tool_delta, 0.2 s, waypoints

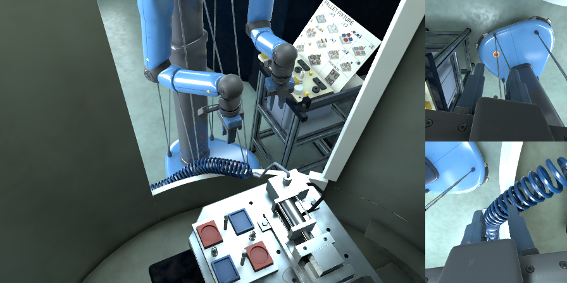R 50 879 741, 0 100 0, 37 0 -93, 32. L 232 879 891, 0 100 -2, -98 0 -22, 32. Base. Camera 1252, 0 78 63, 100 0 0

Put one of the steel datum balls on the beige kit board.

R498503501500500500500 L503501501500499500500 B533473443
